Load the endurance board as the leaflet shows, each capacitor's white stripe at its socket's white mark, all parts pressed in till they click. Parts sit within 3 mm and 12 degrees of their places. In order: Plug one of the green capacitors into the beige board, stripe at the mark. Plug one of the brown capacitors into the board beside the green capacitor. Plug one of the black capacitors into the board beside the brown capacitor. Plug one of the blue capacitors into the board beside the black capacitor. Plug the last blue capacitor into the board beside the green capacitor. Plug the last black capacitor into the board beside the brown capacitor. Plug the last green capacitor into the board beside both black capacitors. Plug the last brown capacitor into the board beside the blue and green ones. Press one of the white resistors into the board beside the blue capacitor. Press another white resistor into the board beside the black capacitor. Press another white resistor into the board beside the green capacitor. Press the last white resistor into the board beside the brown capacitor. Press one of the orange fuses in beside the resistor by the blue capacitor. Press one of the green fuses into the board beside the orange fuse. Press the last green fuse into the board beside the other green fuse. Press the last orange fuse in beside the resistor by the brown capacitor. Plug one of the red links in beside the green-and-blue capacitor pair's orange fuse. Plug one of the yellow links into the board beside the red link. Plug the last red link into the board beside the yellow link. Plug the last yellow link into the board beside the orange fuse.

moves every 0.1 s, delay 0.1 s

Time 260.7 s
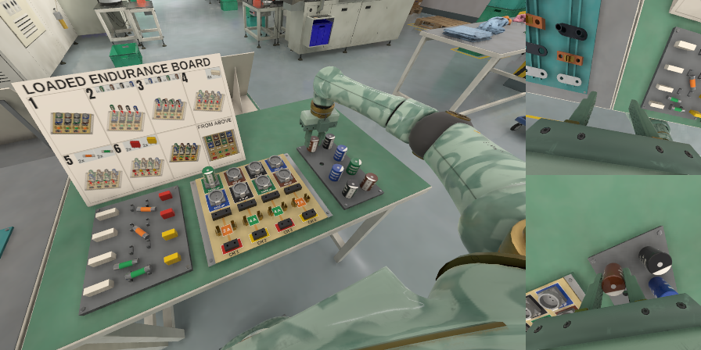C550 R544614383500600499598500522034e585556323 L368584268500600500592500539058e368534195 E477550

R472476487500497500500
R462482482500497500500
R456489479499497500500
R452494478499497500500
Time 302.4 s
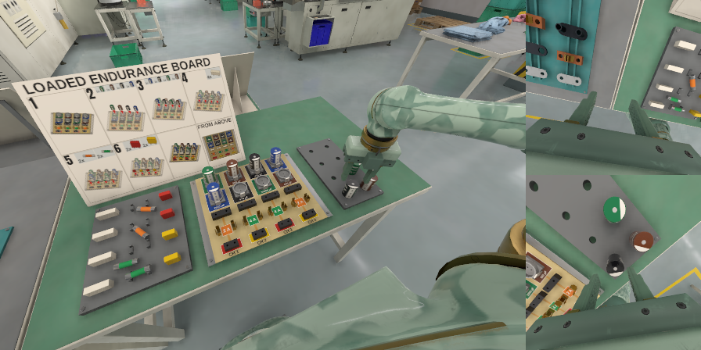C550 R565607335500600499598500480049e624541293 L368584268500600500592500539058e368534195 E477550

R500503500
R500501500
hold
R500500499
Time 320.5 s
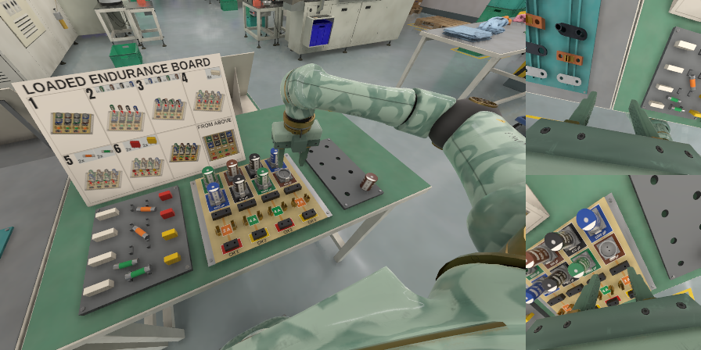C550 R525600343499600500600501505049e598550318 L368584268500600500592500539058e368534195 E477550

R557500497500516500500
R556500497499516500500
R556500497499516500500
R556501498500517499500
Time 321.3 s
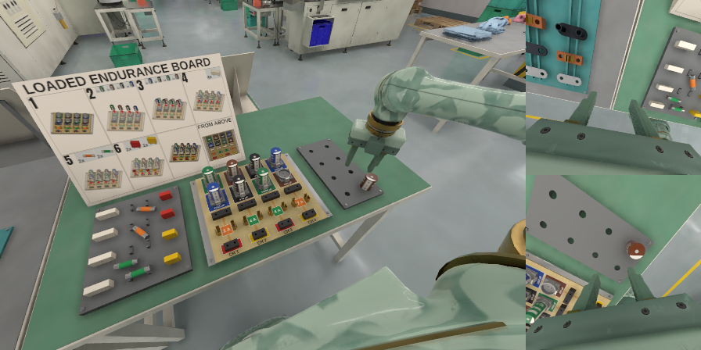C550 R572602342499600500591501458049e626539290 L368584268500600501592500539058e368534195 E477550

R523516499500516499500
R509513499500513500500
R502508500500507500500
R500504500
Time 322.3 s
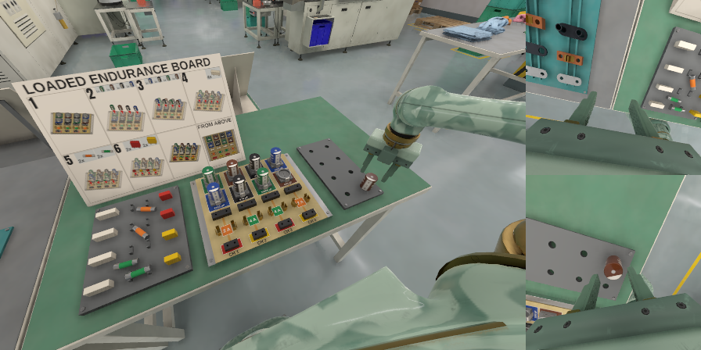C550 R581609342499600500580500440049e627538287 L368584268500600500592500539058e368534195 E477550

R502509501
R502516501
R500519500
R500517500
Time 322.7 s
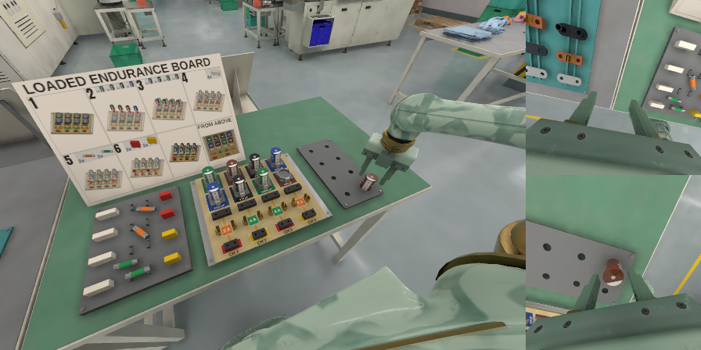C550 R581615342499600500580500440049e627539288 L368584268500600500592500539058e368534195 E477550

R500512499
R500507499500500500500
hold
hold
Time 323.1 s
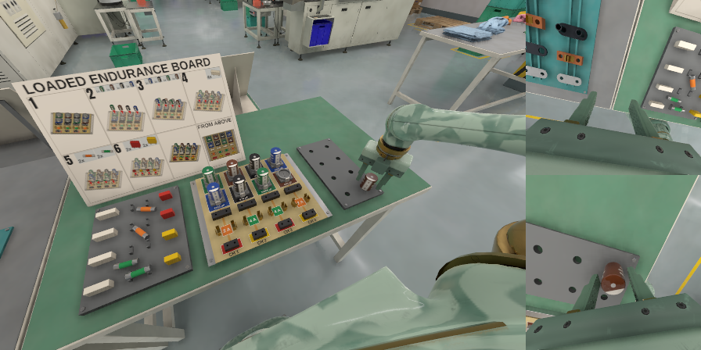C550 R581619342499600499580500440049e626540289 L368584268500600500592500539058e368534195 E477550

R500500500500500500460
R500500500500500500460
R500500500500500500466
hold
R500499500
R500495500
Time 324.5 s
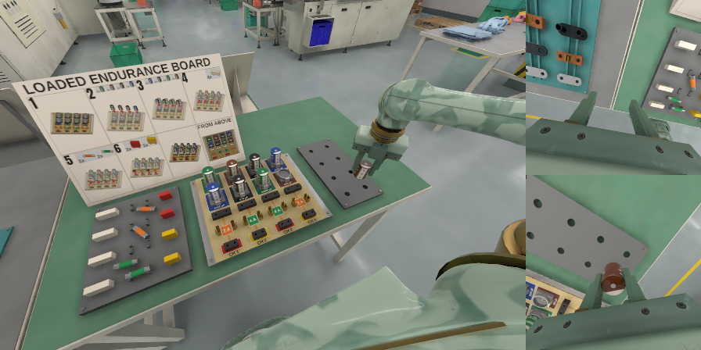C550 R567605344499600500594500465034e621544298 L368584268500600500592500539058e368534195 E477550

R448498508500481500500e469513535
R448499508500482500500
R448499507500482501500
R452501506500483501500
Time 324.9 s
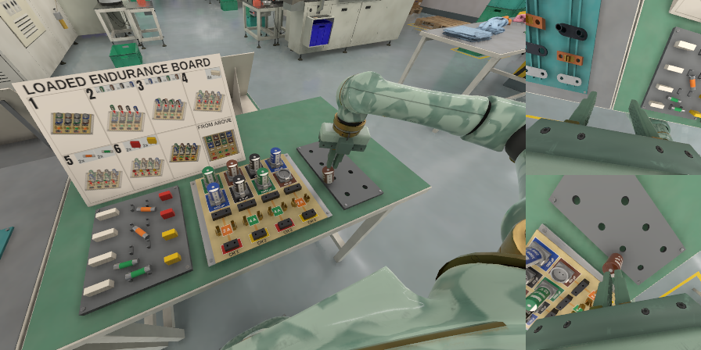C550 R545604348500600499600500492000e606549313 L368584268500600500592500539058e368534195 E477550

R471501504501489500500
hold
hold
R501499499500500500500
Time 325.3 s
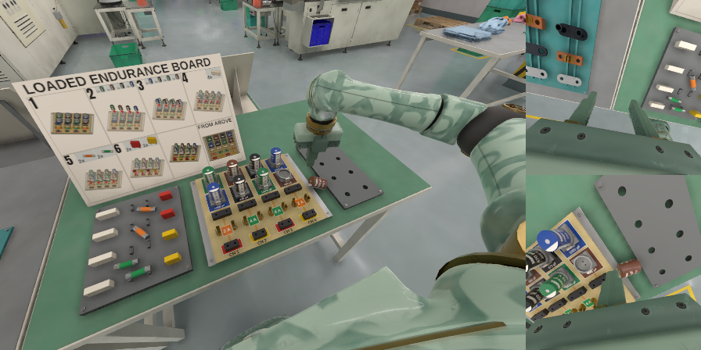C550 R534605349500600500600500506000e600551316 L368584268500600500592500539058e368534195 E477550

R499500500500500500540
R499500500500500500540
R501500500500500500532
hold
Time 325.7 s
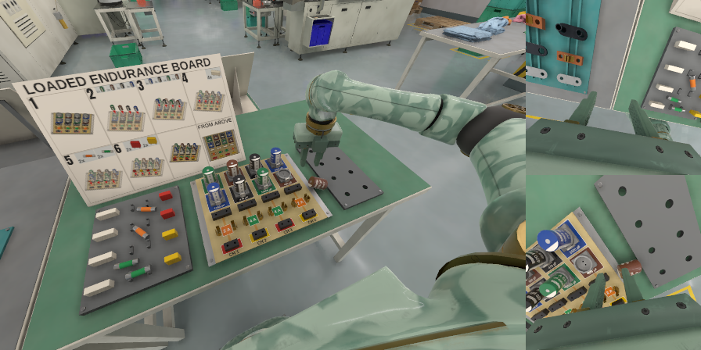C550 R534605349500600499600500506047e600551317 L368584268500600500592500539058e368534195 E477550

hold
hold
R501499498497493500500
R502499496494486499500
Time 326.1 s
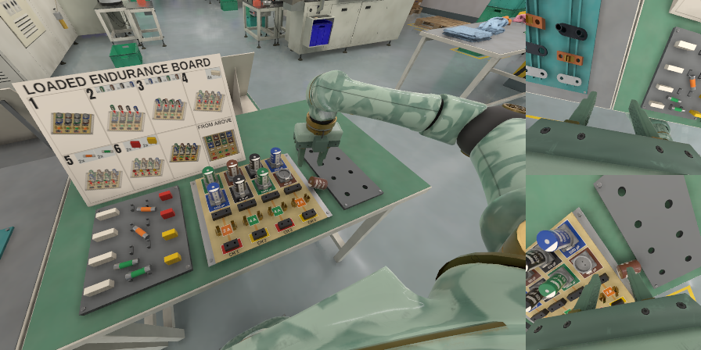C550 R534605349500600499600500507047e600551317 L368584268500600500592500539058e368534195 E477550

R502499496493483499500
R503500496493483498500
R503499496493483498500
R504499495493483497500
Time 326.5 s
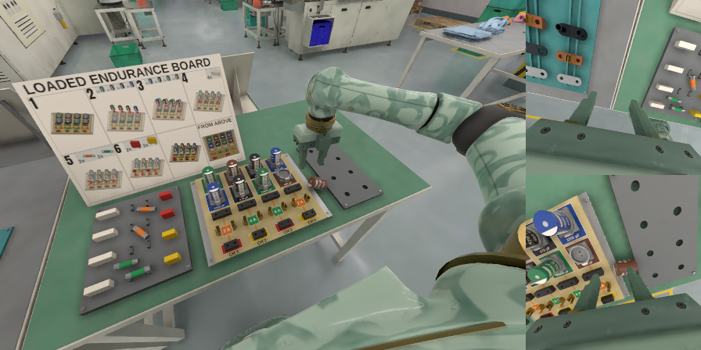C550 R536605347504599489595500531047e598551318 L368584268500600500592500539058e368534195 E477550

R505499495493483497500
R505500495493483496500
R506500495493483496500
R507499495494483496500
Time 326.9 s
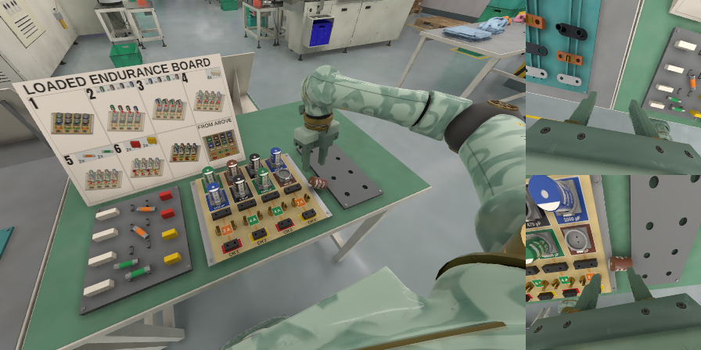C550 R537604345512597481584500554047e595551320 L368584268500600500592500539058e368534195 E477550

R507499494494484495500
R507500494494484494500
R507502495495483494500
R507503495495483495500
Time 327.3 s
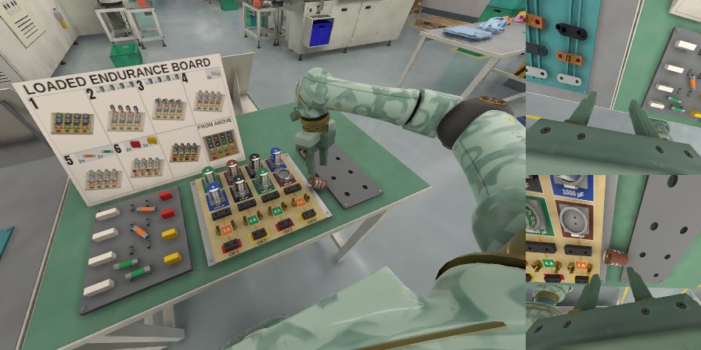C550 R541605343524594477568500573047e592550322 L368584268500600500592500539058e368534195 E477550

R507504496496483494500
R506505497496483494500e491496505
R504505498496483493500e490493506
R503504500497483493500e489493506
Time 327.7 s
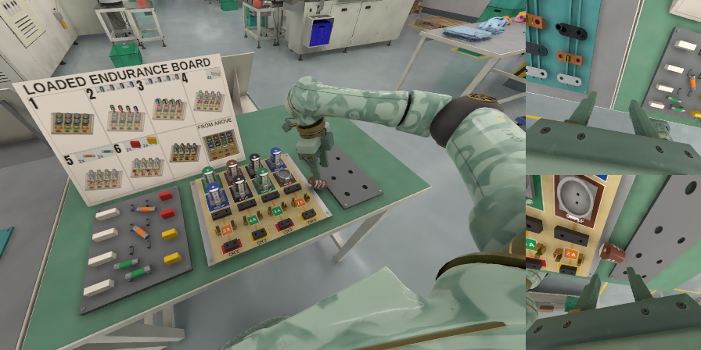C550 R543606342538590479547500588047e588548324 L368584268500600500592500539058e368534195 E477550

R503504501497483493500e489493505
R503503501498484493500e489493505
R503503501498484493500
R502502501498483493500e489493505
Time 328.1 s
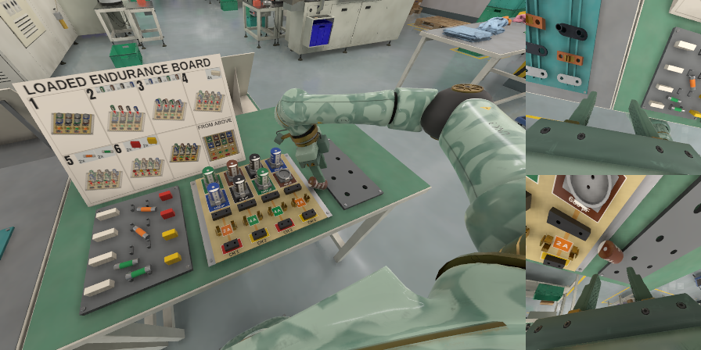C550 R544608342551585487524500597047e584546326 L368584268500600500592500539058e368534195 E477550

R502501502499483493500
R502500502500484493500e489491504
R501502500500490496500
R500502500e495494502
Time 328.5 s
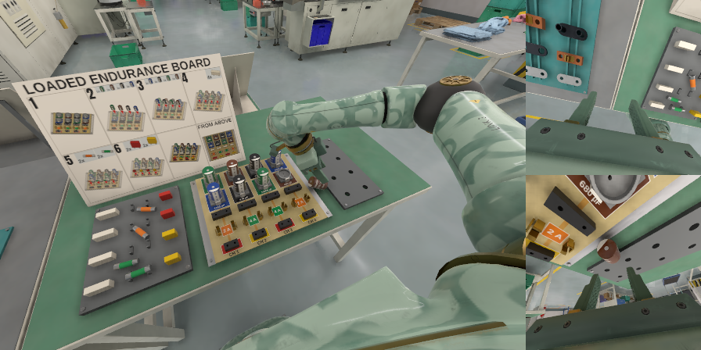C550 R545609343561579500500500600047e580543327 L368584268500600501592500539058e368534195 E477550

Re498495501
R500501500500500500500
hold
hold
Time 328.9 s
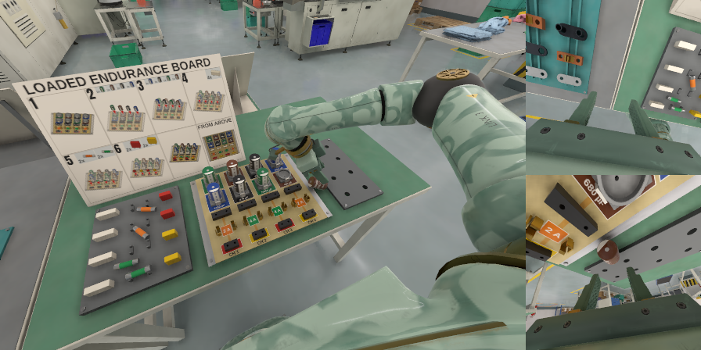C550 R545610343562579500499500600047e579542328 L368584268500600500592500539058e368534195 E477550

hold
R501504500
R501510500501499500500
R501521500
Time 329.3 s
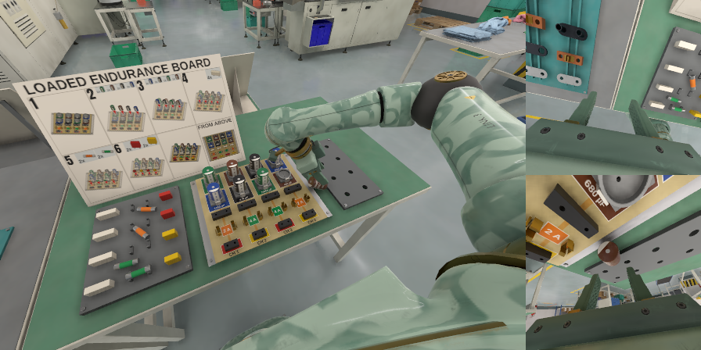C550 R545612343562579501499500600047e579544328 L368584268500600500592500539058e368534195 E477550

R500528500500499500500
R500525500
R500516500
R500507500
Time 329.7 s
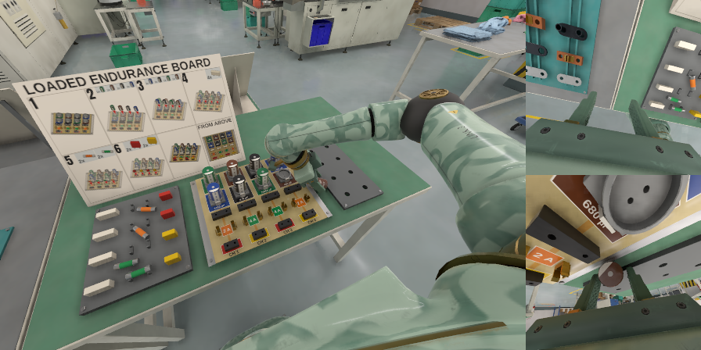C550 R545622343562579501498500600047e578551327 L368584268500600500592500539058e368534195 E477550

R500502499501500500500
hold
hold
hold
R501500500500500500460
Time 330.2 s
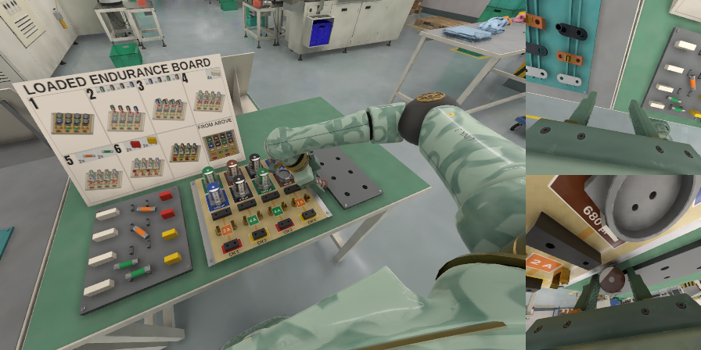C550 R545623343562579502498499600047e577551327 L368584268500600500592500539058e368534195 E477550

R501500500500500500460
R500500500500500500466
hold
R500497499
R500493499
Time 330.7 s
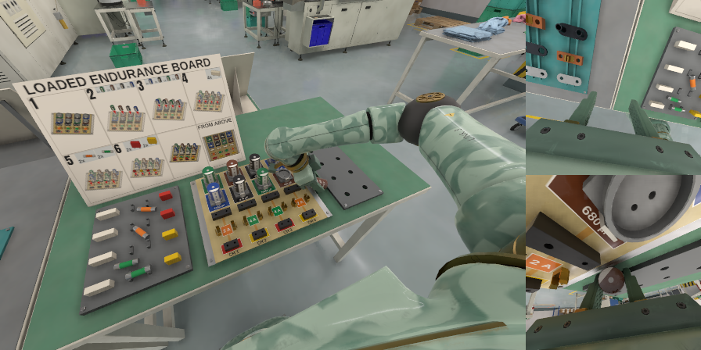C550 R545623343562578502498499600034e577551327 L368584268500600500592500539058e368534195 E477550

R500489500500501503500
R499487500500501507500
R499487500500502512500
R500489500500504515500
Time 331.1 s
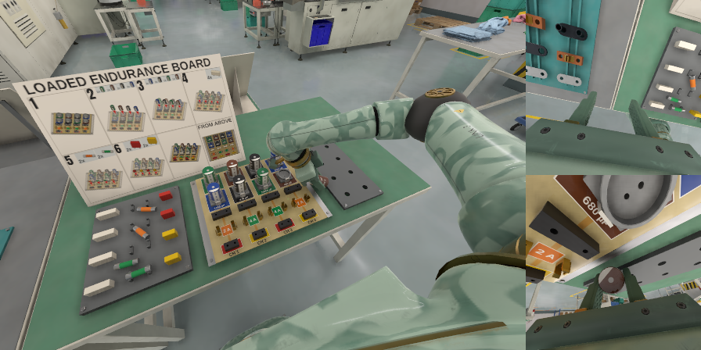C550 R545618343556583501499499600034e583548326 L368584268500600500592500539058e368534195 E477550

R503491501500504518500
R505493503500504519500
R508494504501504519500
R512496505501504518500
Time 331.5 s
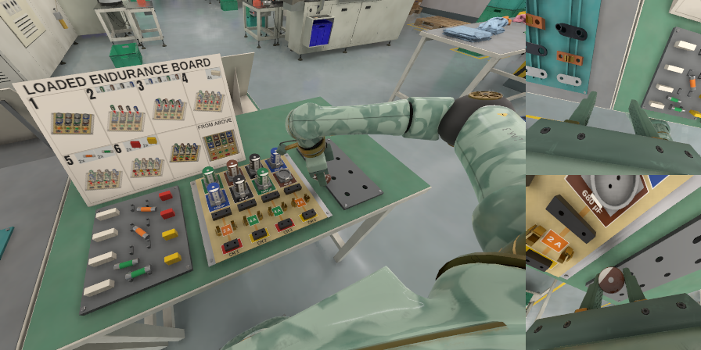C550 R546615344533595498505500600034e598548319 L368584268500600500592500539058e368534195 E477550

R515498506501504518500
R516499507502504519500
R516499508502504519500
R515499508502504518500
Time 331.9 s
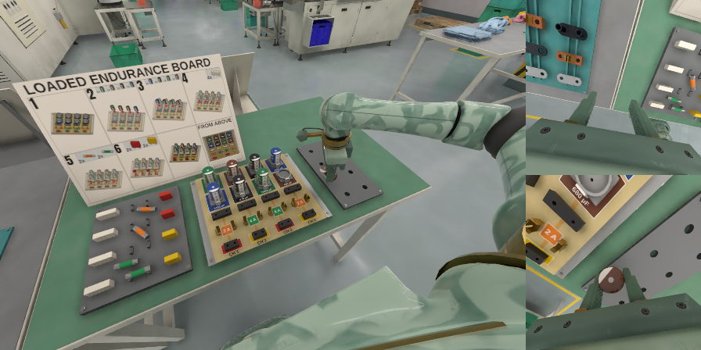C550 R552614347506600499511500599034e612547308 L368584268500600500592500539058e368534195 E477550

R513500507503504518500
R511500506504504519500
R508500505503504519500
R504500504503505518500
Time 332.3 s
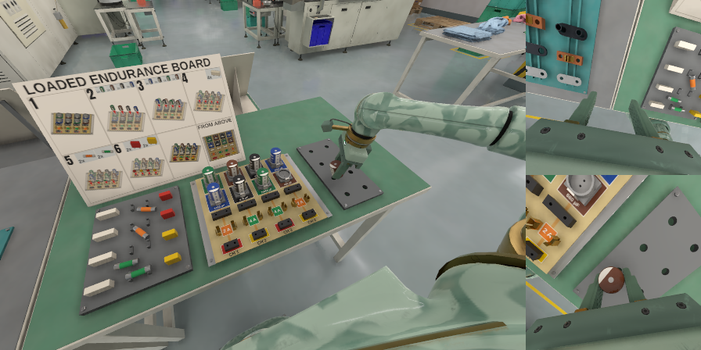C550 R557614350479598503517500599034e621544297 L368584268500600500592500539058e368534195 E477550

R501501503504505518500
R499501501504504519500
R499501500503503515500
R499503500502502508500
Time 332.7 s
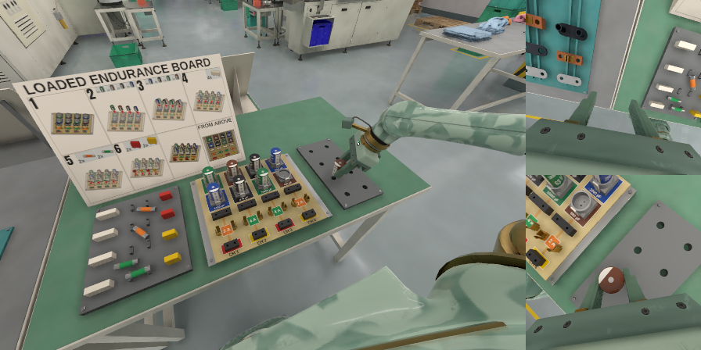C550 R558615352455589510523500597034e625542291 L368584268500600500592500539058e368534195 E477550

R499503500
hold
hold
R500500499
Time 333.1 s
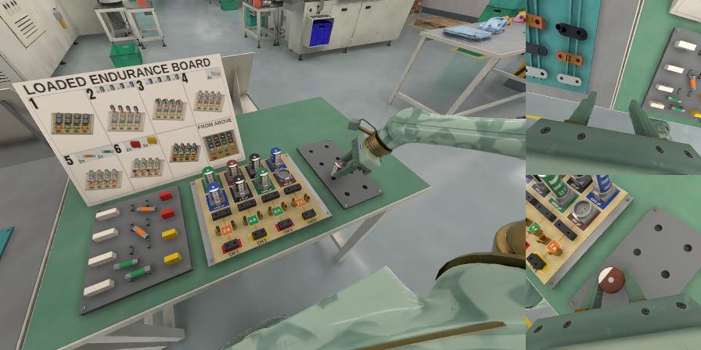C550 R558616352451586512524500597034e625542290 L368584268500600500592500539058e368534195 E477550

hold
hold
R500502499
R499505499
R499507499500500501500
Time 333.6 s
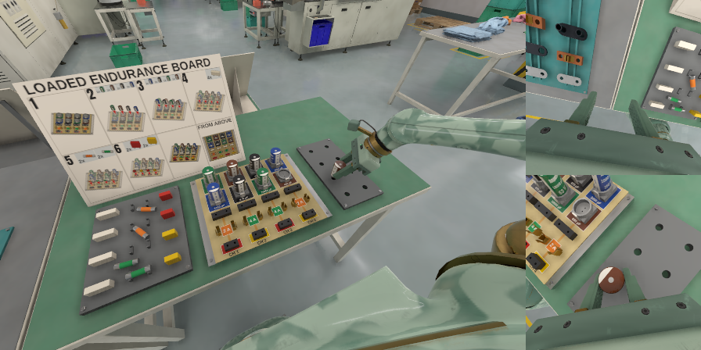C550 R557617352451586512524500597034e625542291 L368584268500600500592500539058e368534195 E477550

R500508500
R500507500
R500505499
R501503499
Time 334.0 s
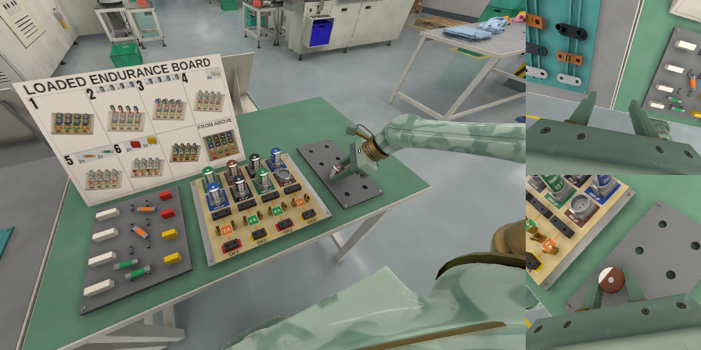C550 R557620352450586512524501597034e625543291 L368584268500600500592500539058e368534195 E477550

R501502500
hold
hold
hold
R500501500500500499513
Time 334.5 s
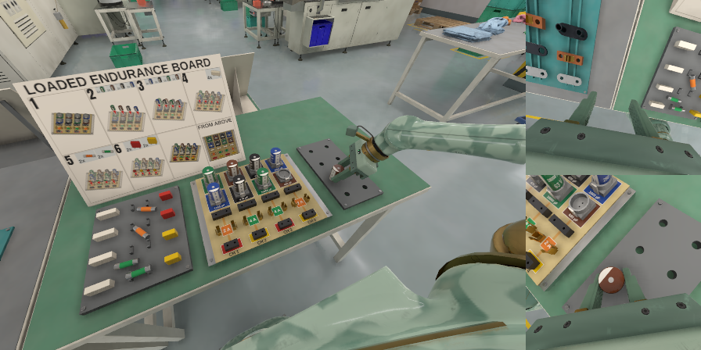C550 R557621352450586512524501597034e625543292 L368584268500600501592500539058e368534195 E477550

hold
hold
hold
R500496499
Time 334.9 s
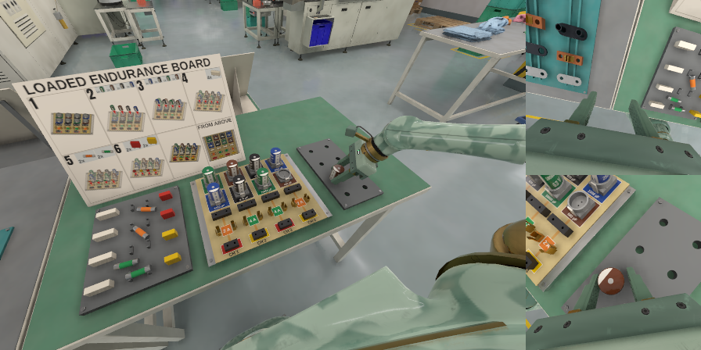C550 R557621352451586512524501597047e625543292 L368584268500600500592500539058e368534195 E477550

R500491499
R501483500500501500500
R501476500500502500500
R500477500500506499500
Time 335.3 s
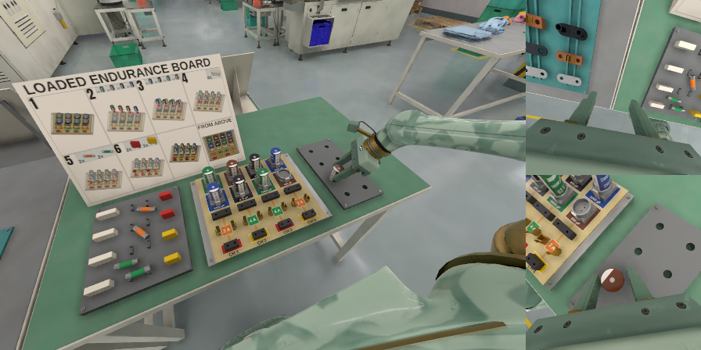C550 R557614352451586513525500597047e626541290 L368584268500600500592500539058e368534195 E477550

R501485501499513497500
R501492502498517496500
R502494502498518496500
R502494501498518496503
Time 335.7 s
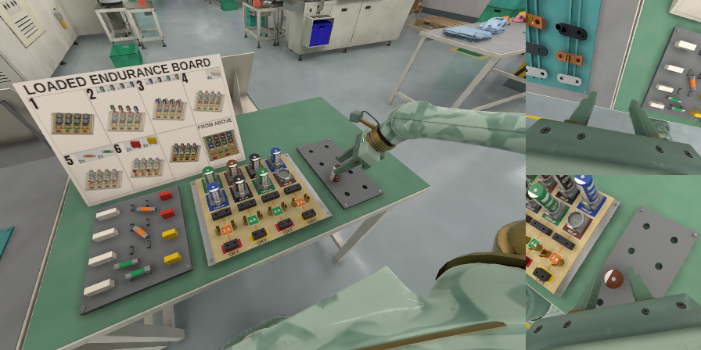C550 R558610352459589521546501589047e627539288 L368584268500600500592500539058e368534195 E477550

R502495501498518496500
R502495501498518497500
R502496501497518497500
R502497500497518497500
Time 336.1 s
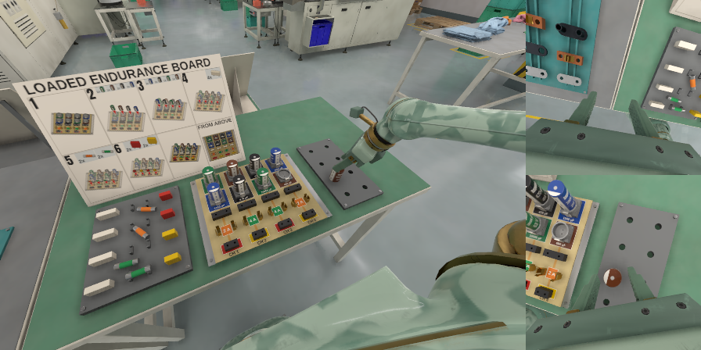C550 R559608353470592527568500573050e626539289 L368584268500600500592500539058e368534195 E477550

R501498500497518497500
R501497500497518497500
R501497500496518497500
R501498500496518498500
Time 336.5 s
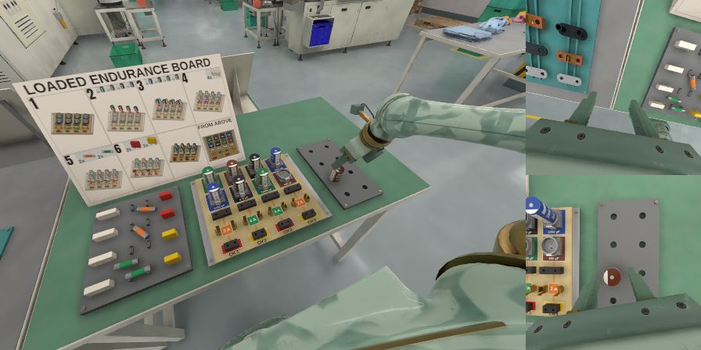C550 R559607353482594529585500553050e625541292 L368584268500600500592500539058e368534195 E477550

R501498500496518498500
R501498499496518498500
R500498499496518499500
R499498500496518499500
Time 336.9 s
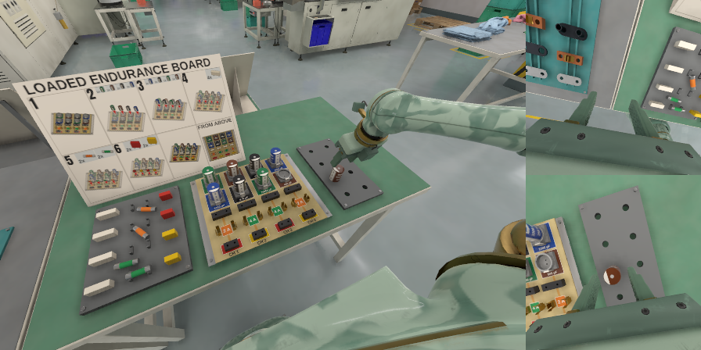C550 R560606353492596526596500528050e623543295 L368584268500600500592500539058e368534195 E477550

R499499500495518499500
R499501500495518499500
R499501499495518500500
R499501499496518500500e492500510
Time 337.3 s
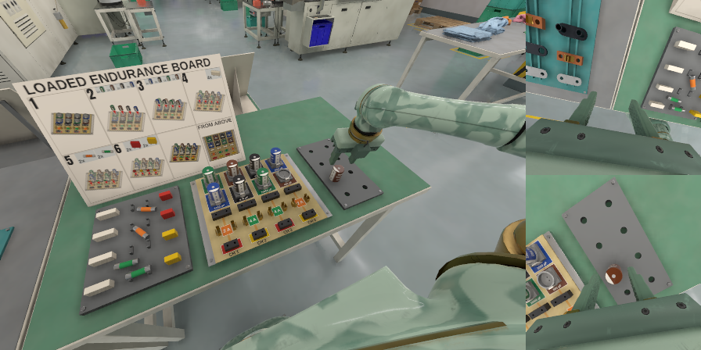C550 R559606353499598520600501502050e619545300 L368584268500600500592500539058e368534195 E477550

R500501499496518500500
R499501499496518500500
R500502498495518501500
R500502498496518501500
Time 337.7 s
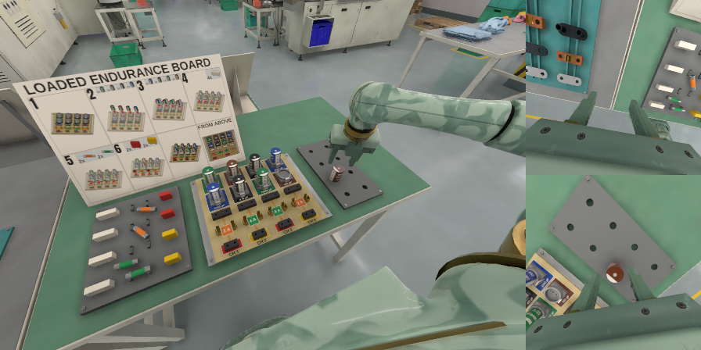C550 R559607352503599514597500475050e617545303 L368584268500600500592500539058e368534195 E477550

R500502498496518501500
R500501498496518502500
R500501499496518502500
R500501499496517503500
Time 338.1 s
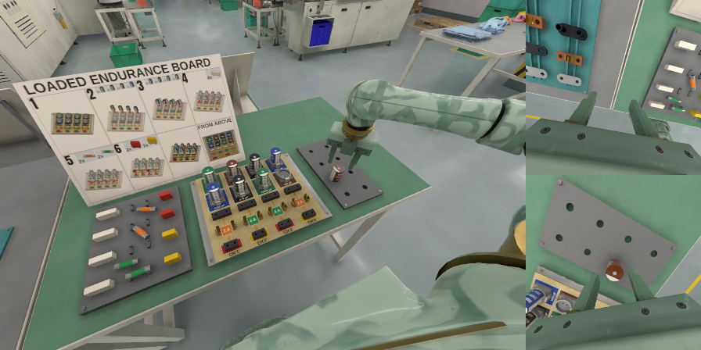C550 R559608352504600506586500450050e615546305 L368584268500600500592500539058e368534195 E477550

R499501499496517503500
R500500499497518503500
R499500499497518503500
R500501499497514502500
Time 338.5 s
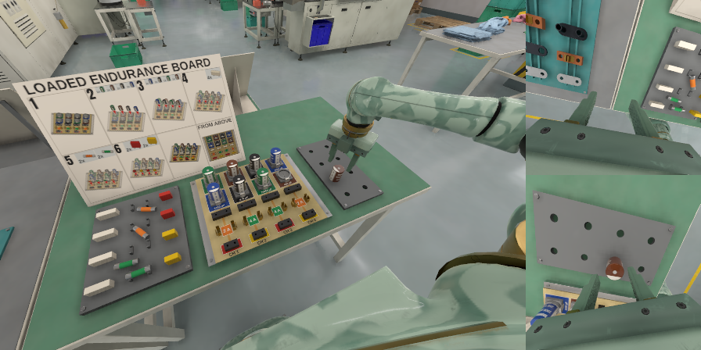C550 R559608352501600500570500429050e615546305 L368584268500600500592500539058e368534195 E477550

R500502499499507501500
R500502499
R500502499
hold
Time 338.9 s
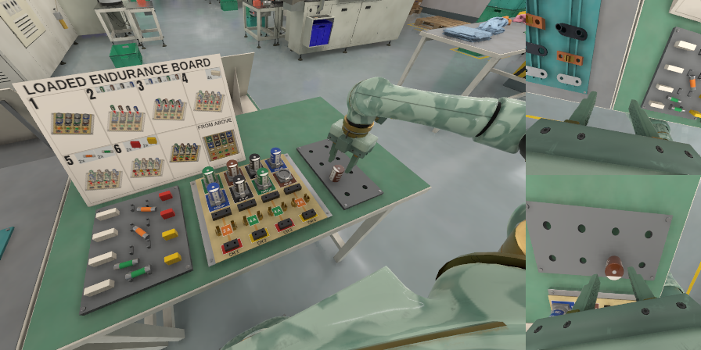C550 R558609351500600499566500425050e615546305 L368584268500600500592500539058e368534195 E477550

hold
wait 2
R502504500500497500500
R502509499500494500500
R502515499
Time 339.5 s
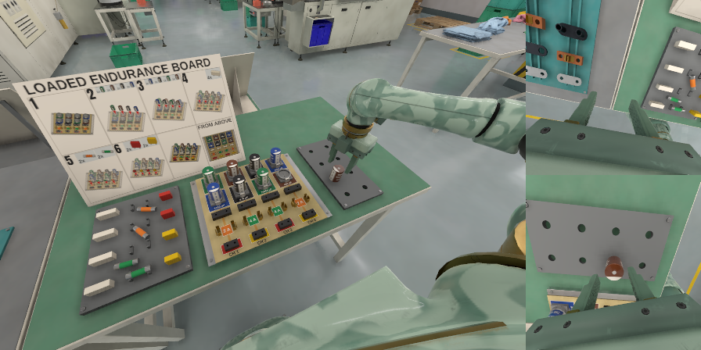C550 R559610351500600499568500427050e615547305 L368584268500600500592500539058e368534195 E477550

R501519499
R500517500
R500513500
R500507499
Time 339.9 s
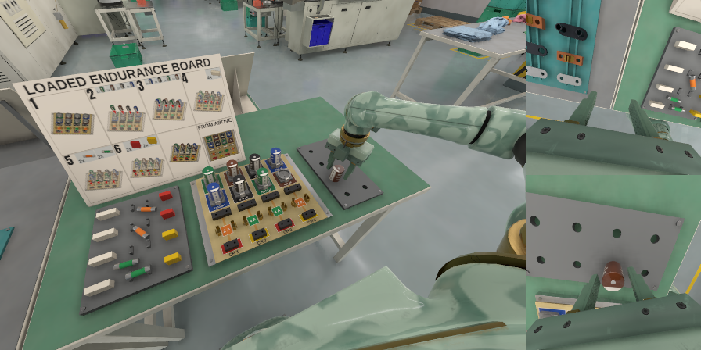C550 R559618351500600499570500428050e614549305 L368584268500600500592500539058e368534195 E477550

hold
R500500500
R500500500500500500460
R500500500500500500460
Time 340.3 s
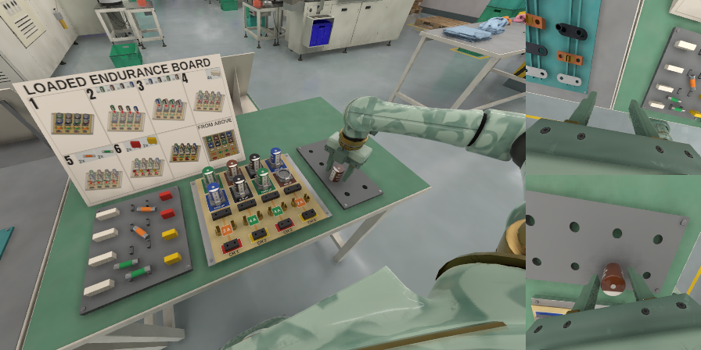C550 R559619351500600499570500428050e614549305 L368584268500600500592500539058e368534195 E477550

R500499500500500500460
R500499500500500500490
R500499500500500500490
R500495499500500500490
R500490499500499500500
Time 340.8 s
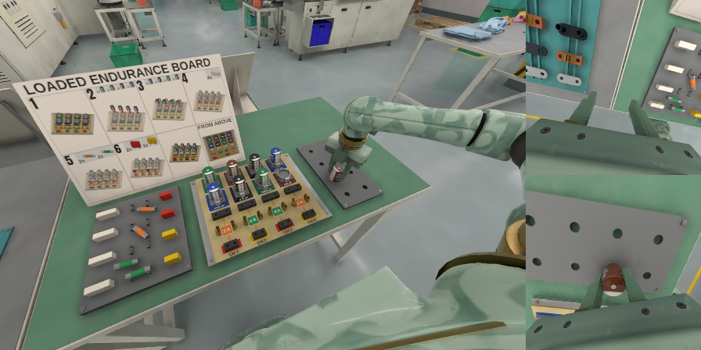C550 R559619351500600499570499428034e614549305 L368584268500600500592500539058e368534195 E477550

R500486500500495500500
R499484499500490500500
R497482499500485500500
R494482500500482500500
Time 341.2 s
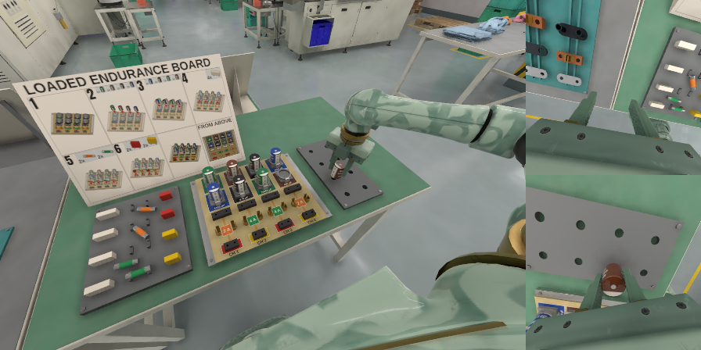C550 R559613351500600499577500436034e615547305 L368584268500600500592500539058e368534195 E477550

R488485500500481500500
R483487500500481500500
R478490500500481500500
R475492500500481500500
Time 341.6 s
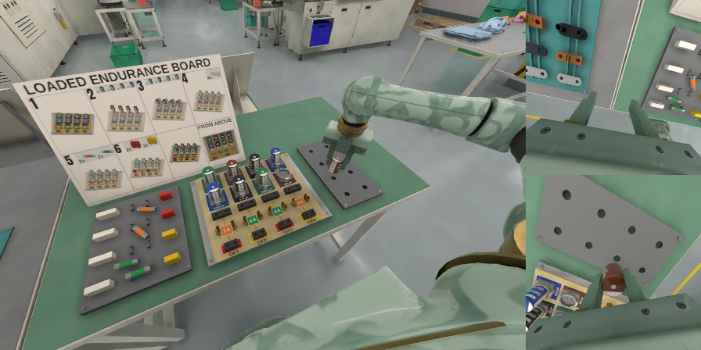C550 R553607351500600499591500460034e611547308 L368584268500600500592500539058e368534195 E477550

R473494500500481500500
R473496500500481500500
R473498500500481500500
R473499500500482501500
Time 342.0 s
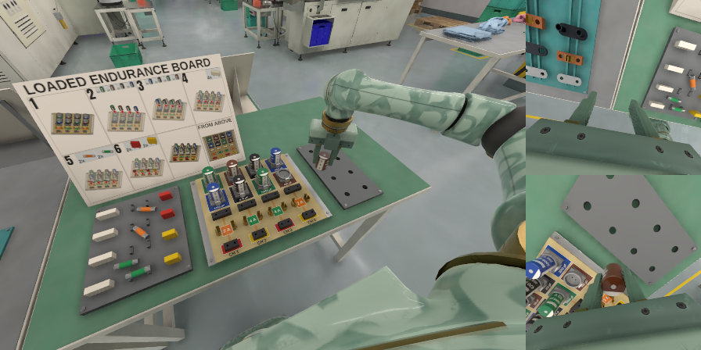C550 R542605351500600499599500487034e604549315 L368584268500600500592500539058e368534195 E477550

R473499500501481501500
R473500500501481500500
R473501500500481500500
R473502500500481500500
